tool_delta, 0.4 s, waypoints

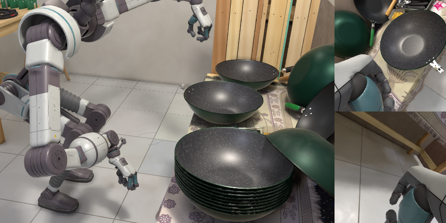R -175 1133 1377, -2 100 -9, 73 -5 -68, 4, tips 24 41 133, 27 76 135, 9 54 93. L 150 497 1757, -22 92 32, -79 -36 50, 2, tips 24 -42 133, 27 -74 135, 8 -54 93. Base. Camera 1347, 1 46 89, 100 -2 0

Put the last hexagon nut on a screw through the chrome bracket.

R500500500500500500500t500500500m500500500 L501499500500500500499t500500500i500500500m500500500 B522459494
